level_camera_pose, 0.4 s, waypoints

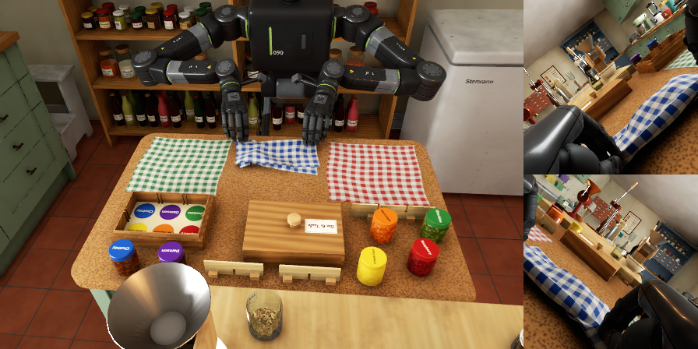R -78 698 970, 8 86 -50, 15 -50 -85, 0, tips 13 51 120, 21 54 125, 4 57 125, -13 52 122, -28 53 109. L 112 699 951, -18 87 -46, 31 50 81, 0, tips 16 -47 122, 19 -59 126, 4 -54 124, -12 -50 122, -27 -52 109. Base. Camera 1590, -2 66 75, 100 3 0
R480674493508586450515450415000t500500500i500500500m500500500r500500500l500500500 L528675488482587454531550581000t500500500i500500500m500500500r500500500l500500500 B500500500

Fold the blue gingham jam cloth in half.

R480675491t505517491i499485493m501495497 L528675485t503478488i501520492m500506497r500499500l500499500
